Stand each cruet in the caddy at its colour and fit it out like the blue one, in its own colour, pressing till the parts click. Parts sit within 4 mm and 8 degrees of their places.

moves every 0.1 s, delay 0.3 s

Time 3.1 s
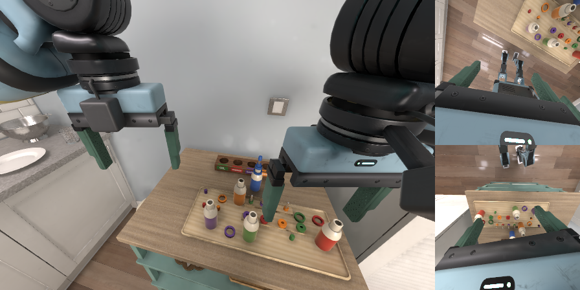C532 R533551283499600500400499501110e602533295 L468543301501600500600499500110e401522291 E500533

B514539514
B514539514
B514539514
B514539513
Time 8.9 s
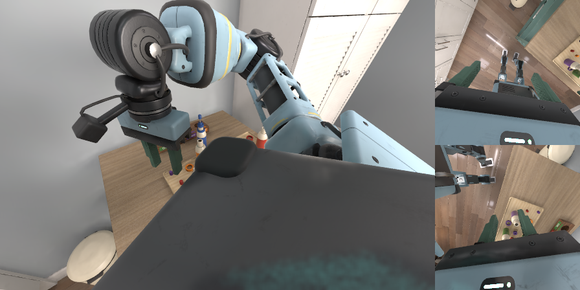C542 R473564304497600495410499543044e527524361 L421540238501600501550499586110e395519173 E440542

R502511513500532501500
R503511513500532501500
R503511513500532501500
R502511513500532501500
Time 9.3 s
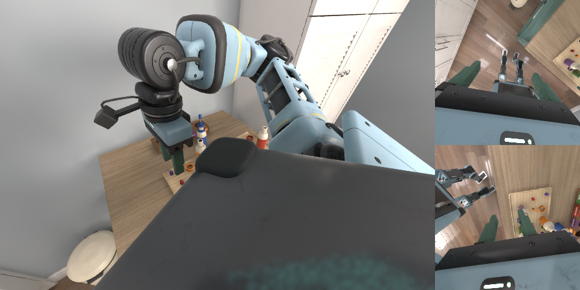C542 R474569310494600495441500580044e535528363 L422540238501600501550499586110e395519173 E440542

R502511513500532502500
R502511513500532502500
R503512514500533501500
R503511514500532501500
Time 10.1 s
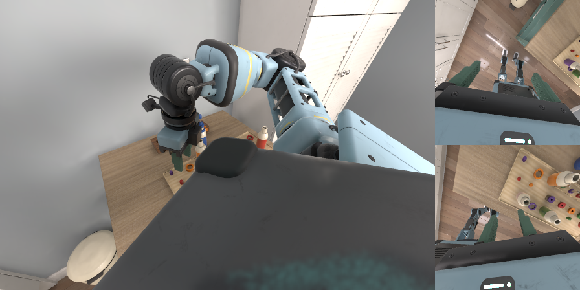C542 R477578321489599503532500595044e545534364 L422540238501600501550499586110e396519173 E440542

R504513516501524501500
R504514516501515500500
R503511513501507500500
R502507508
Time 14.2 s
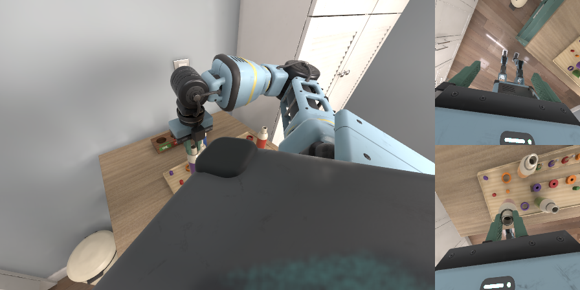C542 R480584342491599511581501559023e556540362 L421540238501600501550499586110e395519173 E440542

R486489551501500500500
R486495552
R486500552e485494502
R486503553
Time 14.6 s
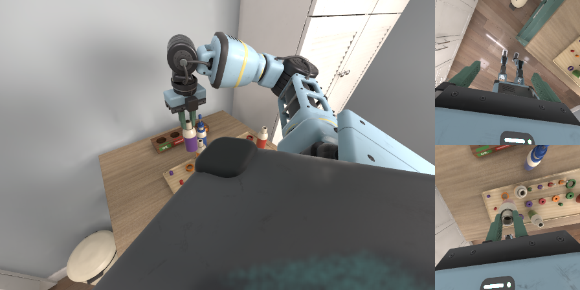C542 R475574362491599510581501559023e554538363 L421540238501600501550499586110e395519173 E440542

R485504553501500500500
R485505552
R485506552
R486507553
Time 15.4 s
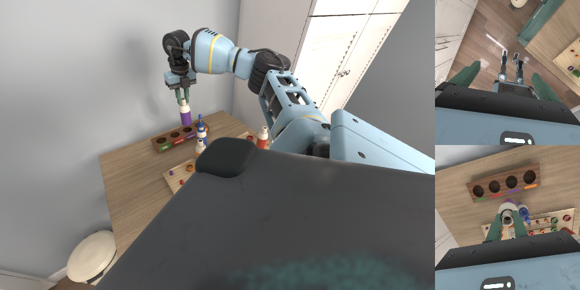C542 R463576406492599510581501559023e536535364 L422540238501600501550499586110e396519173 E440542

R495527517
R498524509
R499517503
R500510501
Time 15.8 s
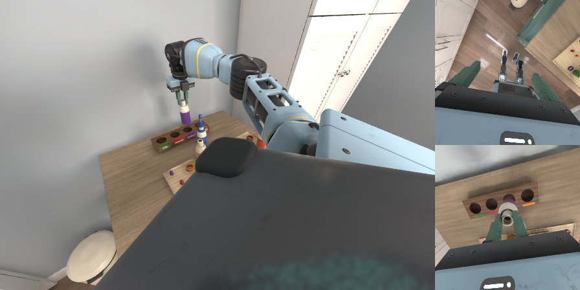C542 R459586421491599511581501558023e522538363 L422540238501600501550499586110e396519173 E440542

R500505500
hold
hold
hold
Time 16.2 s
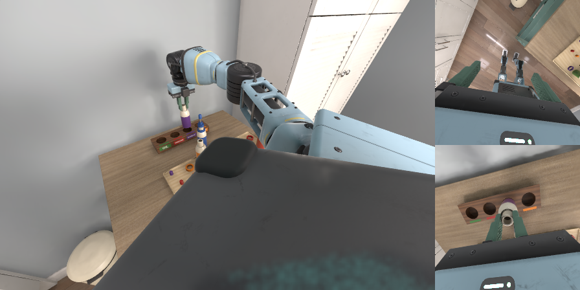C542 R459593422492599511581500558023e519542363 L422540238501600501550499586110e396519173 E440542

hold
R500504499
R500510498
R500515498
R500516499
R499517499
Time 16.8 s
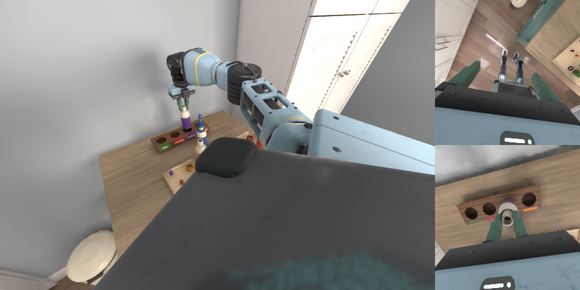C542 R459595422492599511581500558023e520543363 L422540238501600501550499586110e395519173 E440542

R499517500
R500515500
R500512500
R500508499
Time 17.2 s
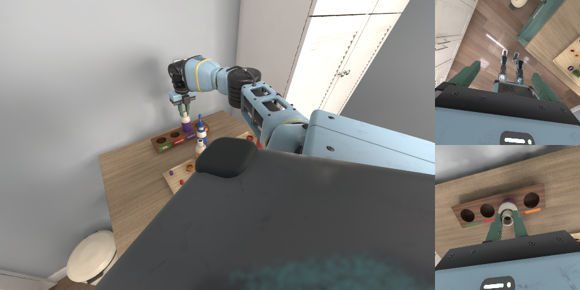C542 R459602422492599511581500558023e520545363 L422540238501600501550499586110e395519173 E440542

R500505499
hold
R500504500
hold
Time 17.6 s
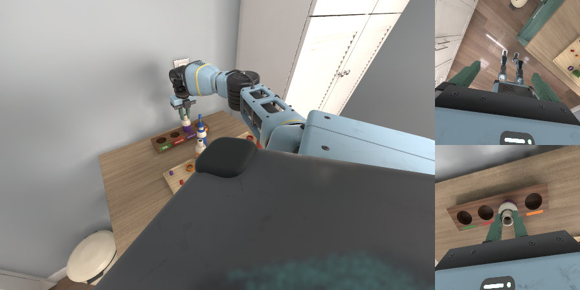C542 R458606422491599512581500558023e520547364 L421540238501600501550499586110e395519173 E440542

hold
R500502500
R500501500500500499521
R500500500
hold
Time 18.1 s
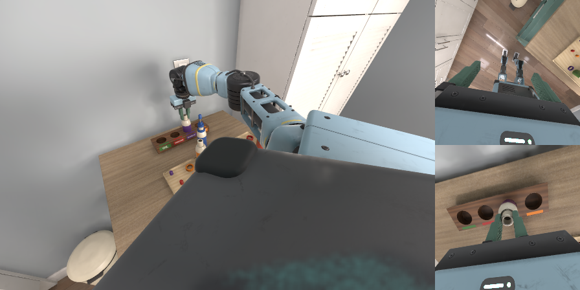C542 R458606422491599512581500558023e520547364 L421540238501600501550499586110e395519173 E440542

hold
R500499500
R500494500
R500486499
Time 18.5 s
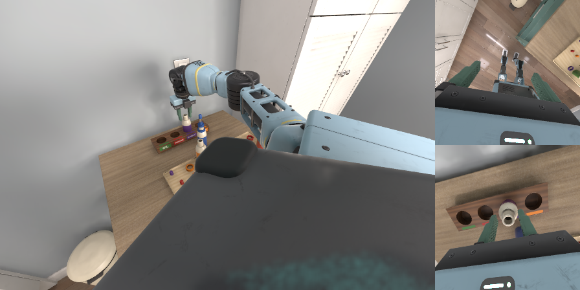C542 R459606422492599512581500558044e520547363 L422540238501600501550499586110e396519173 E440542

R501473497e505485500
R503463493e510479500
R509461482e525482502
R515467471500500501500e539488504
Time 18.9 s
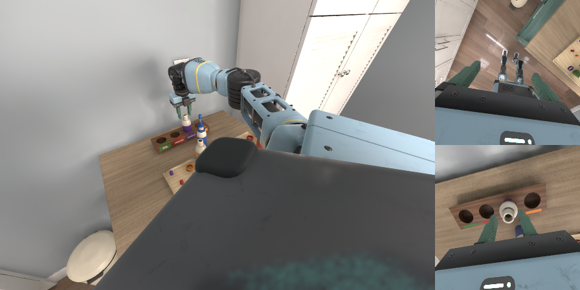C542 R459602421492599512581500558044e520546363 L422540238501600501550499586110e396519173 E440542

R519479462
R521488456
R523495452500501500500
R524499450
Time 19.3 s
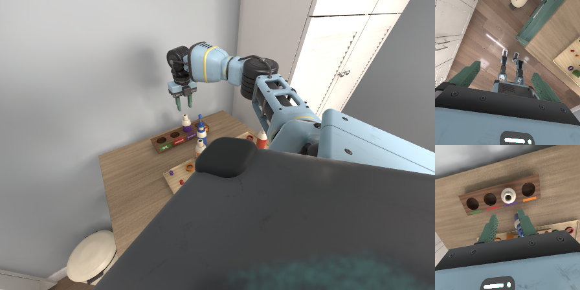C542 R464586410491599512581500558044e535538365 L421540238501600501550499586110e395519173 E440542

R524502450500500501500
R524505450
R521511457500500500500
R517518464500500500500
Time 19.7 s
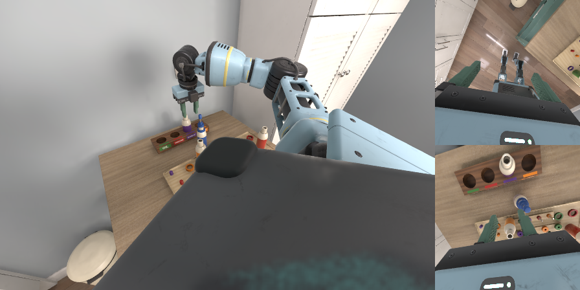C542 R473585392491599513582500558044e549540364 L421540238501600501550499586110e395519173 E440542

R511522475
R506522485
R503518494
R502513498
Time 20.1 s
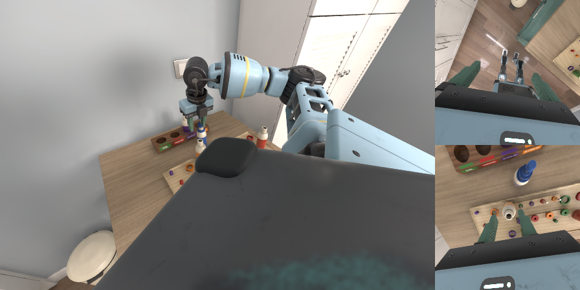C542 R481591374490598515582500558044e563545361 L421540238501600501550499586110e395519173 E440542

R501506499
hold
hold
hold
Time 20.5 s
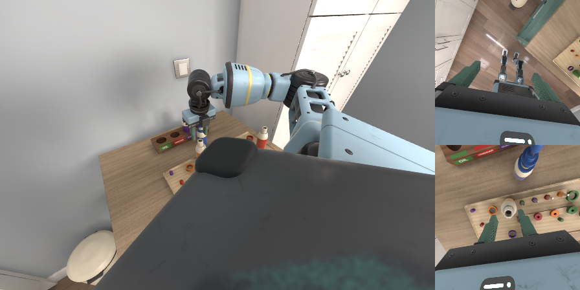C542 R482597372490599514582500558044e564546360 L421540238501600501550499586110e395519173 E440542

hold
R500504500
R500509501
R500515501
R500518500
R501518500
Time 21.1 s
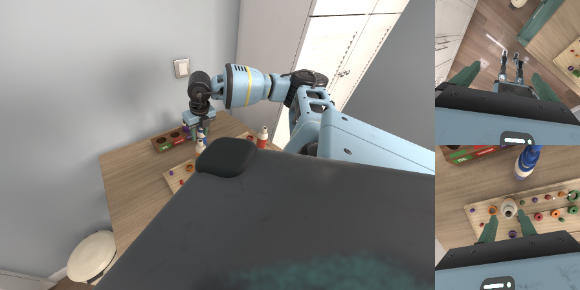C542 R482598372490599514582500558044e564546360 L421540238501600501550499586110e395519173 E440542

R500514500
R500510500
R500506500
hold
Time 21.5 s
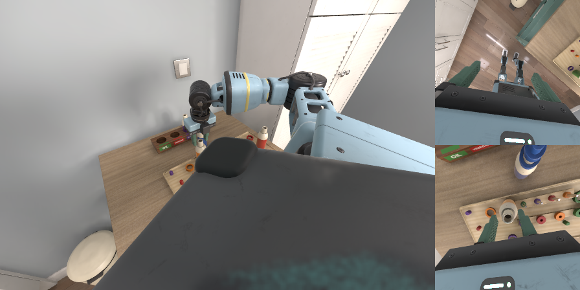C542 R482605373490599514582500558044e564547360 L421540238501600501550499586110e395519173 E440542

hold
R500500500500500500460
R500500500500500500460
R500500500500500500460
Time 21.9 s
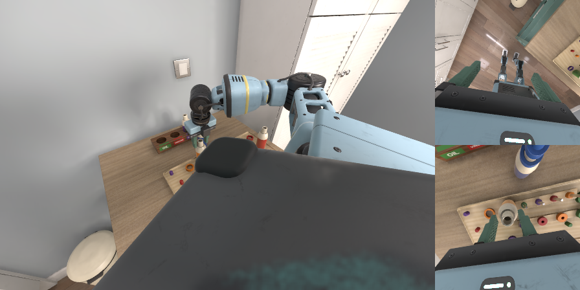C542 R482608373490599514582500558044e564548360 L421540238501600501550499586110e395519173 E440542

hold
hold
hold
hold
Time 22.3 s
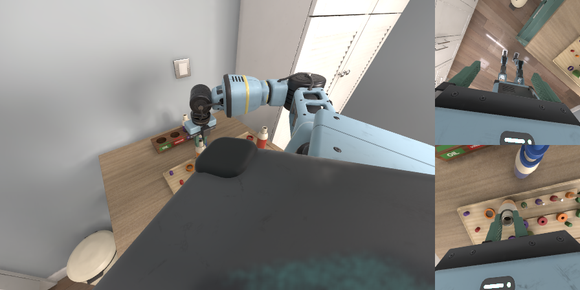C542 R482608373490599514582500558023e564548360 L421540238501600501550499586110e395519173 E440542

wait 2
R500494500
R500485500
R499471501500501500500
R499458502500502500500
R499449504501502500500e497487502
R499446506501502500500e494486501
R498444510500503500500
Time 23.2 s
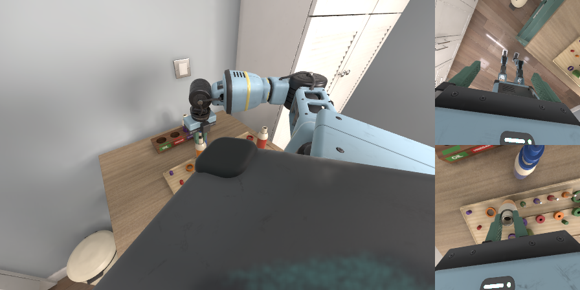C542 R482599373490599514582500557023e564546360 L422540238501600501550499586110e395519173 E440542

R498446513500503500500
R497448519500502500500
R496452526501502500500
R494461534501503500500
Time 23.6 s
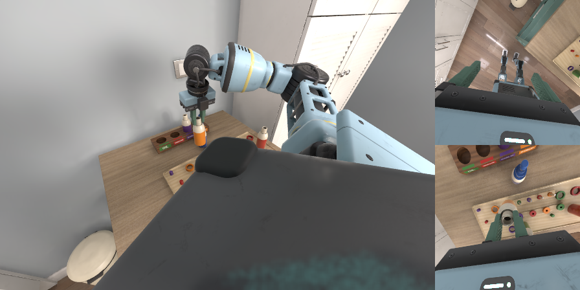C542 R482579375491599514584500555023e562542361 L421540238501600501550499586110e395519173 E440542

R493471542500503500500
R493487548500502500500
R493500553501502500500e477492502
R492512554501503500500e476493501
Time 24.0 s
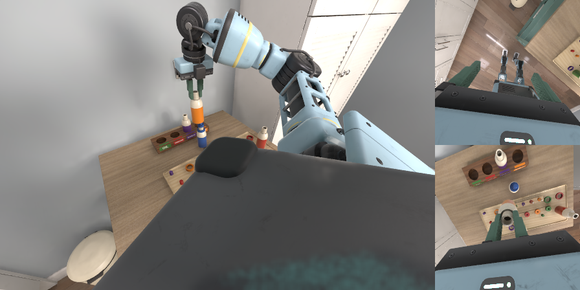C542 R480558386491598515586500552023e554535362 L421540238501600501550499586110e395519173 E440542

R492519552501503500500
R493527548501502500500
R494536546501502499500
R495541539501503500500
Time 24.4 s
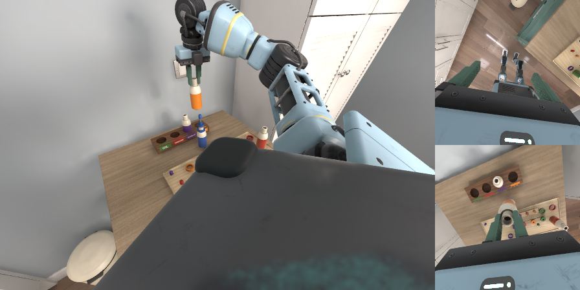C542 R477558410491599514588501548023e540531363 L421540238500600501550499586110e395519173 E440542

R496546531501503500500
R498546522
R499543514501502500500
R499536507
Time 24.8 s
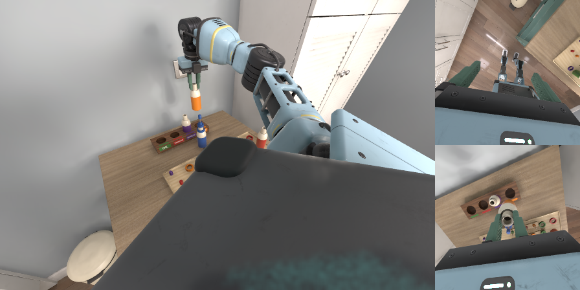C542 R474573428492599514589501545023e528536364 L421540238501600501550499586110e395519173 E440542

R500528504
R500518501
R500511500
R500504500
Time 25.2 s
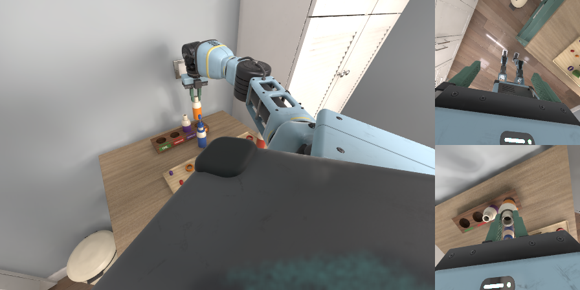C542 R473590433492599515590500543023e525542364 L421540238501600501550499586110e395519173 E440542

hold
hold
hold
hold
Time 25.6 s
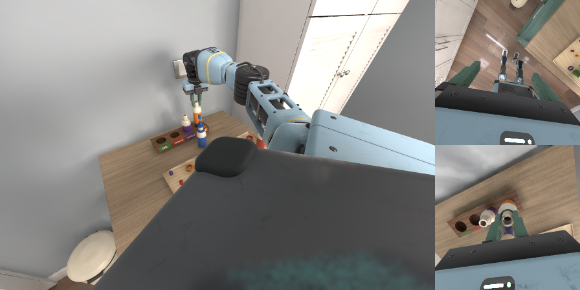C542 R473594433492598516590500543023e525543364 L421540238501600501550499586110e395519173 E440542

R501505500
R501510500
R501514500
R500516500
R500517499
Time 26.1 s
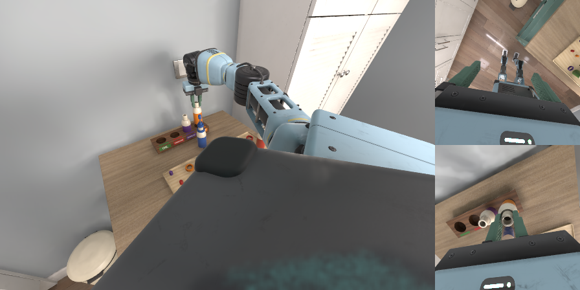C542 R474596433493599516590500543023e525544364 L421540238501600501550499586110e395519173 E440542

R500516499
R500514500
R500512500
R500508500
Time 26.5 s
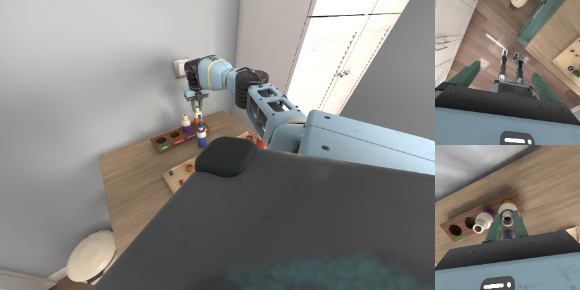C542 R474602433493598516591500543023e526547364 L421540238501600501550499586110e395519173 E440542

R500505500
hold
hold
hold
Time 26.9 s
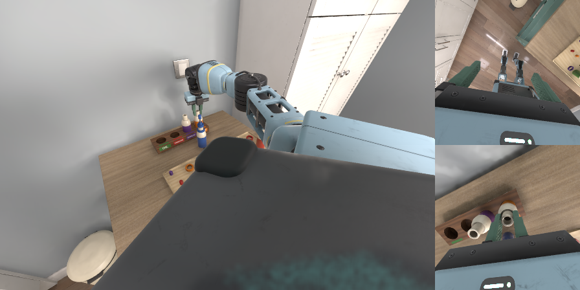C542 R474607433492598516591500542023e526549364 L421540238501600501550499586110e395519173 E440542

R500501500
R500501500500500500521
hold
R500500500
R500499500
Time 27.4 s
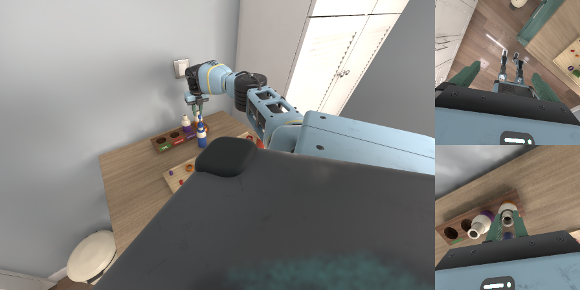C542 R474607433492598516591500542023e525549364 L421540238501600501550499586110e395519173 E440542

R500498500
R500493500
R501487500
R505482497
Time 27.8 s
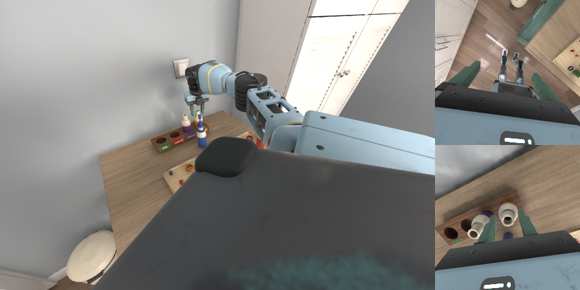C542 R474607433492598516591500542044e526549364 L421540238501600501550499586110e395519173 E440542

R512482494
R526486488500499500500
R539493482499497500500
R548498478499497500500
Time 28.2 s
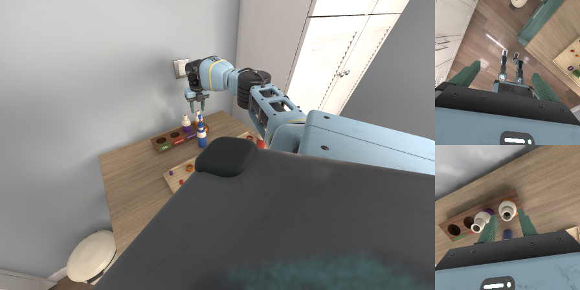C542 R476600432492598516591500543044e530546365 L421540238501600501550499586110e395519173 E440542

R551499476499497499500
R551499475499496499500
R550500475499496500500
R551500475499496500500
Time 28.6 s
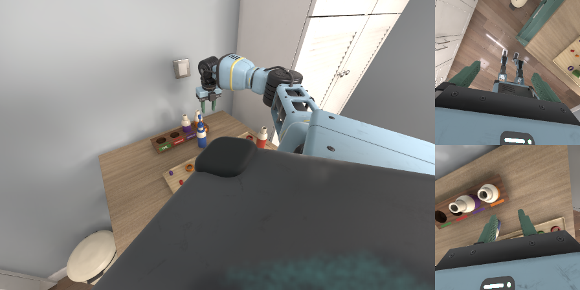C542 R492598425492599515589500546044e549546364 L421540238501600501550499586110e395519173 E440542

R551499476498497500500e549508476
R552500476498497499500e545511475
R551500476499496499500e542512471
R549498476499496500500e539510469
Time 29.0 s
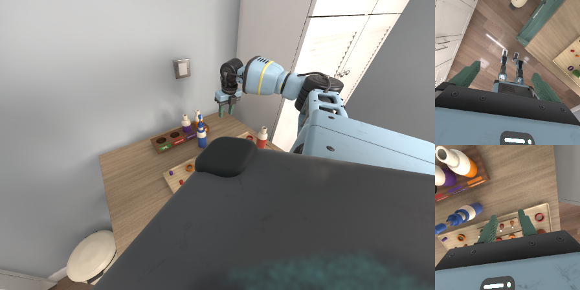C542 R513598414492599514586500551044e573548357 L421540238501600501550499586110e395519173 E440542

R550502476498497499500
R545500479499497499500
R539499482499497500500
R531499485e519506476
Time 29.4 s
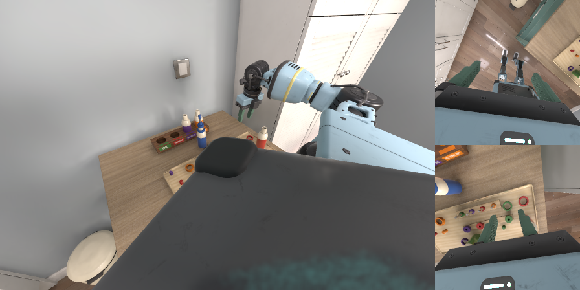C542 R536598403492599512584500555044e592552344 L421540238501600501550499586110e395519173 E440542

R524500489e513507482
R516500493500500499500
R510500495
R505500498
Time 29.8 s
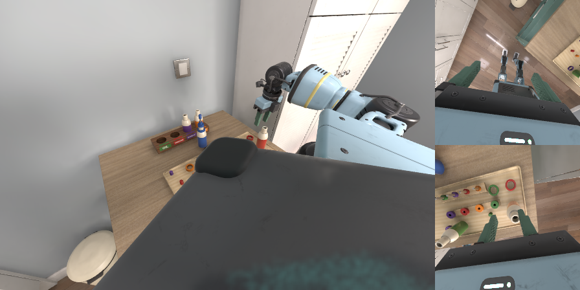C542 R551597396491599512582500557044e603554332 L422540238501600501550499586110e395519173 E440542

hold
hold
hold
hold
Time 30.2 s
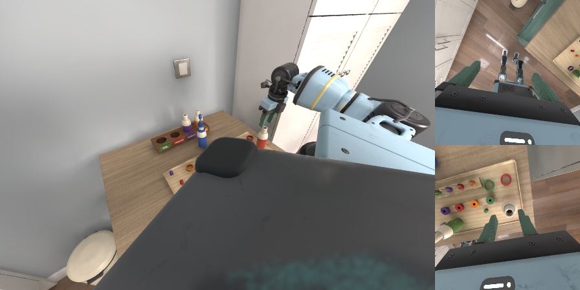C542 R555597394492599512582500558044e606555328 L422540238501600501550499586110e396519173 E440542

R501504500
R502509501
R502515502
R501519502
R501518501e501505498
R501514500
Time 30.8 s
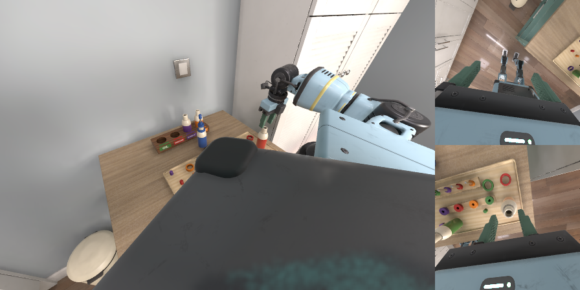C542 R556600395492599512582500557044e606555328 L422540238501600501550499586110e396519173 E440542

R500509500
R500506499
R500503500
hold
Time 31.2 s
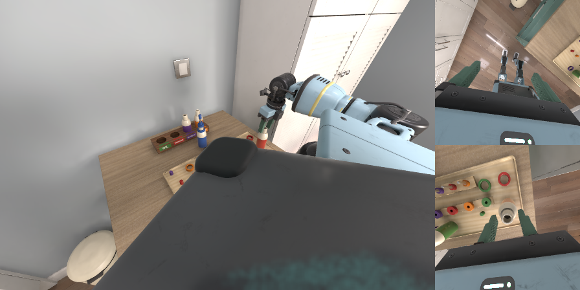C542 R556606395492599512582500557044e606557327 L421540238501600501550499586110e395519173 E440542

hold
R499500500500500500460
R499500500500500500460
R500500500500500500460
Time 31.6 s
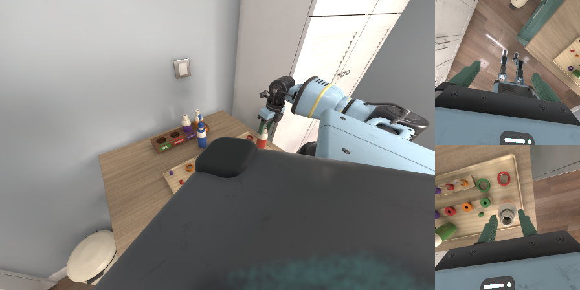C542 R556608395492599512582500557044e606557327 L421540238501600501550499586110e395519173 E440542

R500500500500500500470
hold
hold
hold
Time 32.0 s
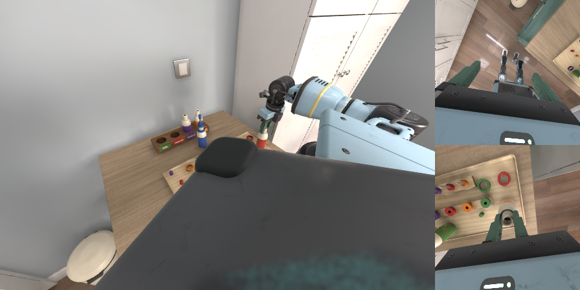C542 R556608395492599512582500557023e606557327 L421540238501600501550499586110e395519173 E440542

hold
R500493500
R500485500
R497471500
R494459501e495496508
R487451502e490495515
R480451503
